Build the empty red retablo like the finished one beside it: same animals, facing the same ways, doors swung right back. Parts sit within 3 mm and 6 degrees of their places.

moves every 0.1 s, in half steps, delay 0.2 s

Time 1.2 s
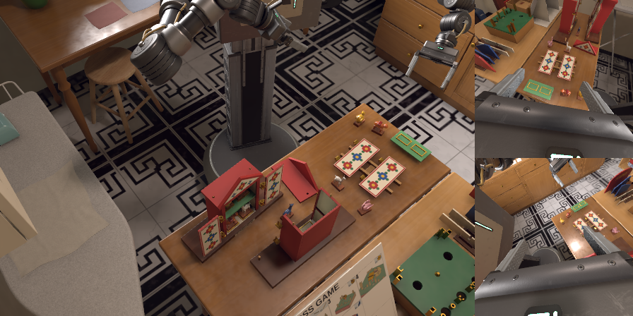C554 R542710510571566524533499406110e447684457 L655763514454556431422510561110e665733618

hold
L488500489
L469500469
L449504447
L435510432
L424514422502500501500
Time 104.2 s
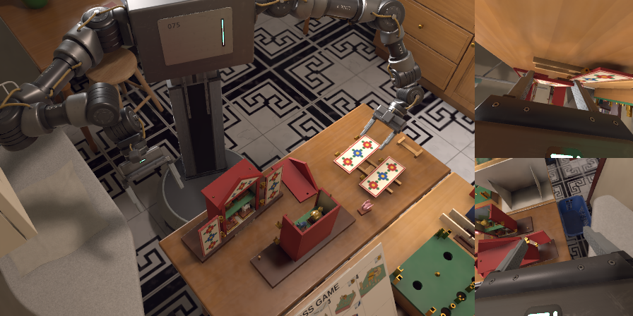C554 R447746392541571442419500442110e361699418 L617813489440558445567500426074e619716551

L423444428495502493500
L423450428489506478500
L423454428484512466500
L423456428482516458500
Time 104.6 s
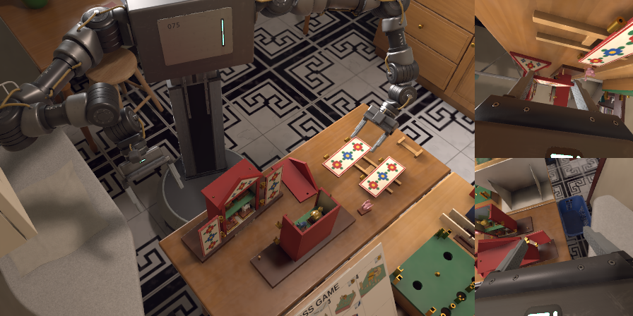C554 R448746392541571442419500442110e361699418 L602801475441559445566496425074e620708553

L423458428482518454500
L424460426483518452500
L425462424483520452500
L423462423485520453500
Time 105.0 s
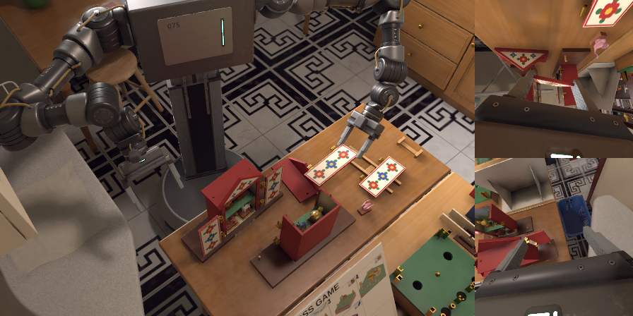C554 R447746392541571442419500442110e361699418 L586793460455568443552468421074e620707551

L425464424489520453500e501528416
L424466426492522452500e496524391
L423466423492522452500e485522366
L422466425495524451500e476518350
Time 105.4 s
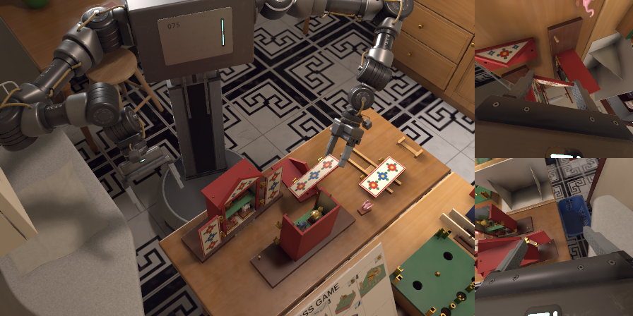C554 R448746392541571442419500442110e361699418 L571785445471576442525447419074e620713534

L422466425497524452500
L423466423499524452500
L422468423501524453500
L419468423504526452500e395430310
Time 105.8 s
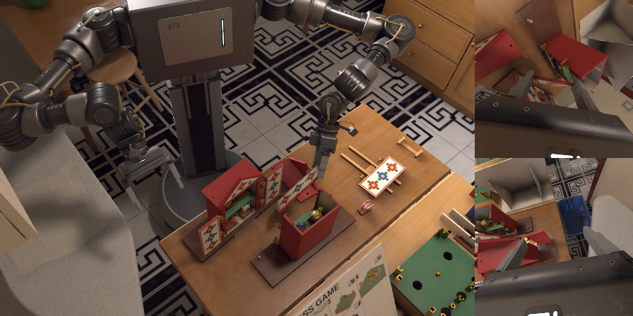C554 R448746392541571442419500442110e361699418 L555778430487581442492441419074e612715501

L421470424505526453500e374396323
L422470425508526452500e357378346
L424474426510524453500e340382373
L421472424512526454500e326388397
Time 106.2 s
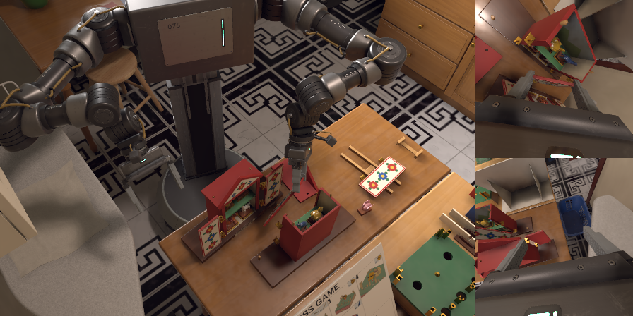C554 R447746392541571442419500442110e361700417 L539773414505583445459452423074e588697466

L422482427513526455500e319406423
L422482425516526459500e316426444
L427490425516526459500e330462461
L443508441514522467500e366502474
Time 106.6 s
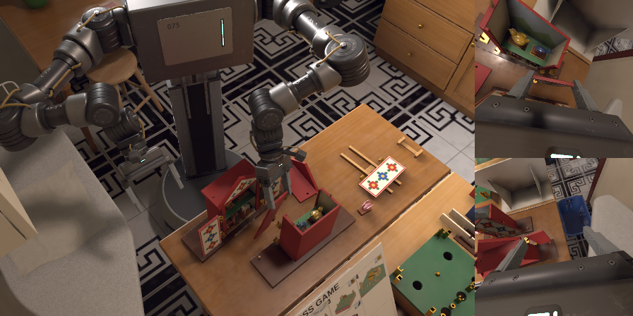C554 R447746392541571442419500442110e361699418 L524768399523584450433476430074e552677449

L468524459511516476500e411526483
L499532477507508488500e460530489
L517530489e498526495
L520522497500502500500e514522496
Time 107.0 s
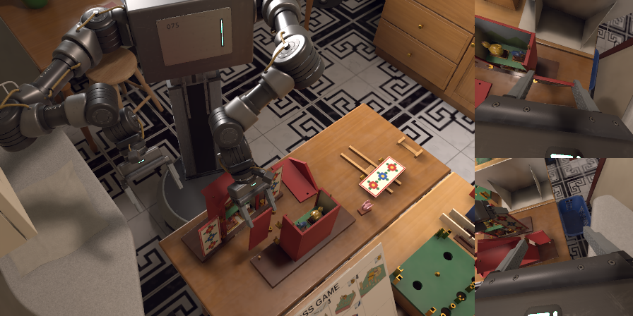C554 R447746392541571442419500442110e361699418 L514770388535582454422499438074e532680445

L512512502e515518497
L506506501e510510499
L503504499500500500500e507508499
L503504499
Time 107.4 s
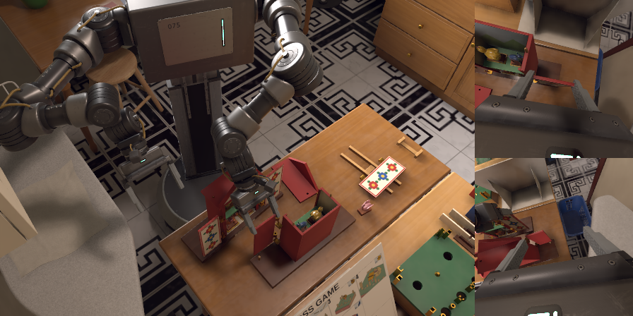C554 R448746392541571442419500442110e361699418 L517774387535582454421500439074e535683445

hold
hold
hold
hold
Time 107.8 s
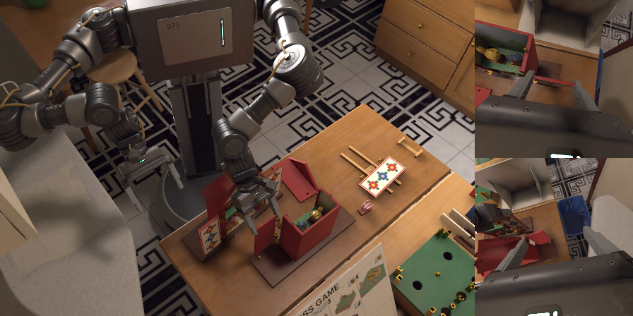C554 R447746392541571442419500442110e361699418 L517774386535582454421500439074e535684445

hold
L503500499
L503502499501500498500
hold
L500504500
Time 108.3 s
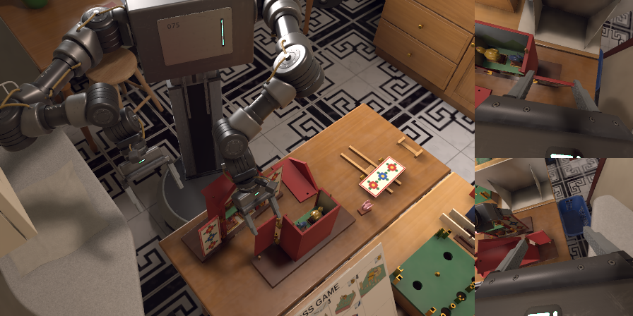C554 R447746392541571442419500442110e361699418 L518774386535582455421500439074e535684445

L500506500
L500510500
L502510501
L502512501
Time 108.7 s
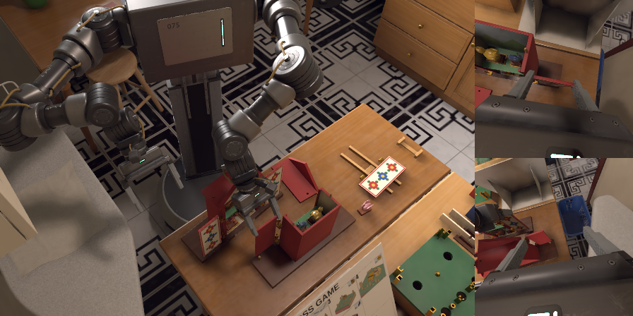C554 R447746392541571442419500442110e361699418 L518776386536582455421501439074e535685444

L502510501
L500512500
L499510502
L499512502
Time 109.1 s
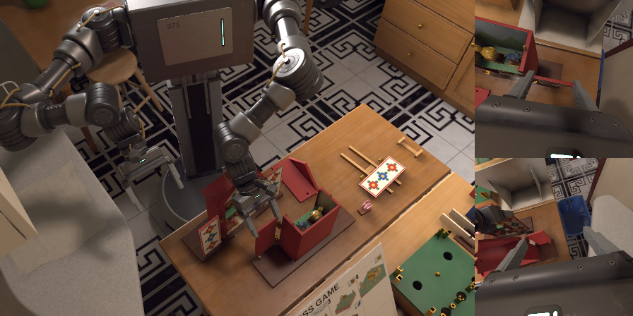C554 R447746392541571442419500442110e361699418 L518778386535582455421500439074e535686444

L502510501
L502510501
L502510501
L500508500
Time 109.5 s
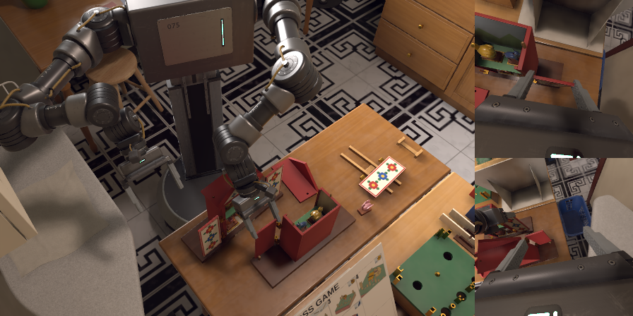C554 R447746392541571442419500442110e361699418 L518780386535582455421500439074e535688444

hold
hold
hold
L502502501500500500510
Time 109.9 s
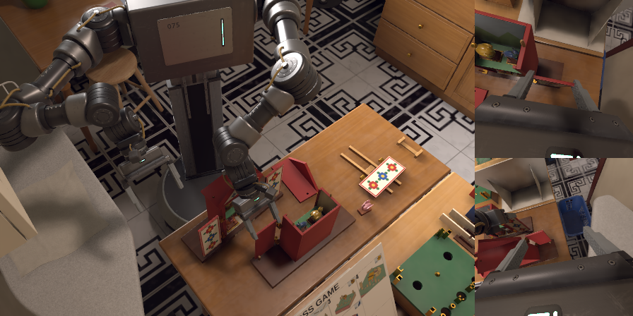C554 R447746392541571442419500442110e361699418 L518781386536582455421501439074e534689444

L502502501500500500508
hold
hold
hold
hold
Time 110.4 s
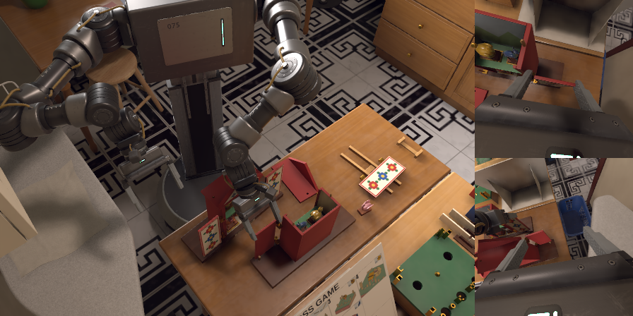C554 R447746392541571442419500442110e361700418 L518782386536582455421501439082e534689444

L496474500
L493448501
L498428499499496502500
L511428501501492503500
L545436506500480504500e529448514
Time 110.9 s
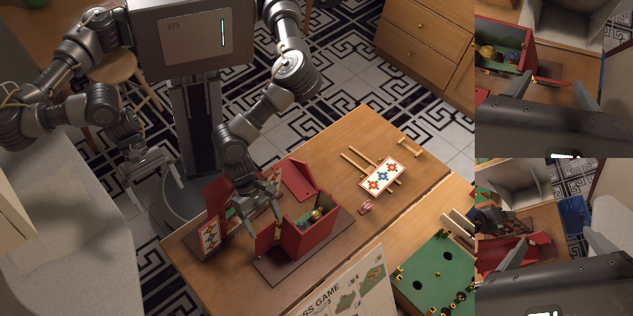C554 R447746392541571442419500442110e361699418 L517775386536582455421500439082e535683445

L578450516501470507500e540444518
L600470530501464510500e560456519
L608488541501464510500e575476521
L609504551502464508500
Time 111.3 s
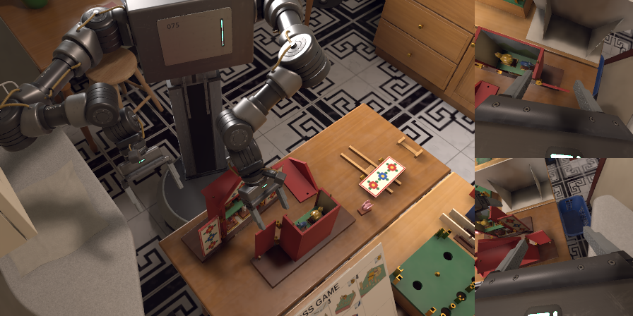C554 R447746392541571442419500442110e361700418 L530763389539584462434497425082e543673448

L605510554501464507500
L603516554501464507500
L602520556501464510500
L598524559501464510500
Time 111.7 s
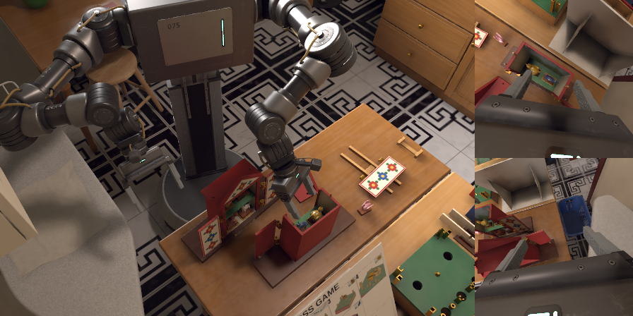C554 R447746392541571442419500442110e361700418 L549764398542586471452494412082e560673453

L595526559501464507508e572508535
L595530559501464507500
L592530560502464508510
L591534562501464510500
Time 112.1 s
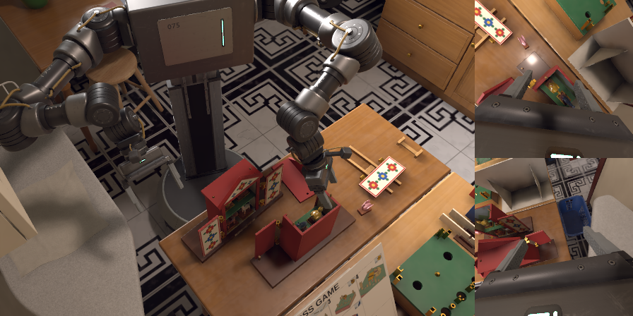C554 R448746392541571442419500442110e361699418 L569769410543589482476492403082e576676460

L590536561500464509500
L591538562501464507500
L589540563502464508500
L586542563502464508500e554526551
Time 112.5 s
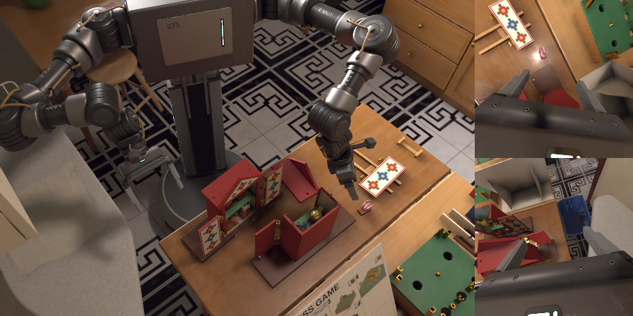C554 R447746392541571442419500442110e361700418 L588776422540591493502492400092e590681470

L582546563500464509500e550526550
L579548564500464509500
L581550565501464507500
L576556565501464507500
